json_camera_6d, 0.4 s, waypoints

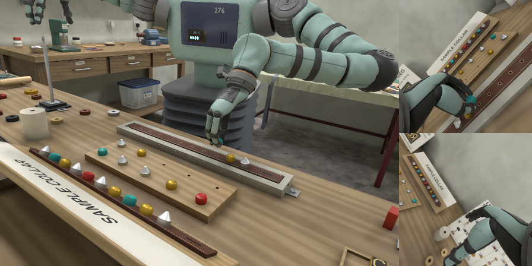R -346 -269 648, -6 92 39, -34 35 -87, 81, tips 13 -10 103, 18 89 104, 3 90 105. L 41 14 589, -6 92 39, 57 -29 77, 12, tips 13 -25 105, 21 -50 105, 5 -49 106. Camera 299, 6 -92 -39
{"right": {"position": [-0.346, -0.269, 0.648], "rotation": [0.937, 0.184, -0.297, -0.344, 0.347, -0.872], "gripper": 0.081, "thumb": [0.013, -0.010, 0.103], "index": [0.018, 0.089, 0.104], "middle": [0.003, 0.090, 0.105]}, "left": {"position": [0.041, 0.014, 0.589], "rotation": [-0.817, -0.265, 0.512, 0.574, -0.287, 0.767], "gripper": 0.012, "thumb": [0.013, -0.025, 0.105], "index": [0.021, -0.050, 0.105], "middle": [0.005, -0.049, 0.106]}}

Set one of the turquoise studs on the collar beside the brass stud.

{"right": {"position": [-0.346, -0.269, 0.649], "rotation": [0.937, 0.185, -0.296, -0.344, 0.347, -0.872], "gripper": 0.081, "thumb": [0.013, -0.010, 0.103], "index": [0.018, 0.089, 0.104], "middle": [0.003, 0.090, 0.105]}, "left": {"position": [0.040, 0.033, 0.596], "rotation": [-0.817, -0.265, 0.512, 0.574, -0.287, 0.767], "gripper": 0.001, "thumb": [0.013, -0.038, 0.101], "index": [0.019, -0.044, 0.103], "middle": [0.005, -0.042, 0.103]}}
